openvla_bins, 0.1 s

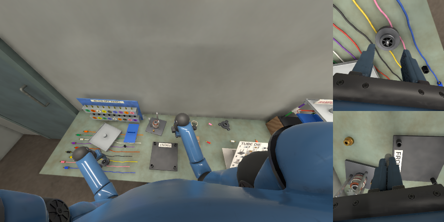R 76 164 779, -3 52 85, 12 85 -52, 6. L -461 343 775, -5 53 85, -76 53 -38, 51. Base. Camera 902, 0 -59 -81

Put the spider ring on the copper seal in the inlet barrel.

128 128 128 128 128 128 0 127 129 128 128 128 128 140 128 128 128
